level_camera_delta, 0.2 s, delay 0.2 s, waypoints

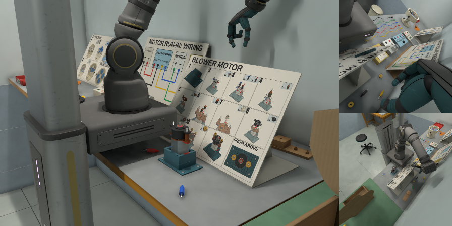R 220 103 1038, 7 99 -10, -68 12 72, 18, tips 13 18 104, 13 61 105, 6 36 62. Base. Camera 411, 0 30 95, 100 1 0

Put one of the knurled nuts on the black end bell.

R500562499500491500499t500500500i500500500m500500500
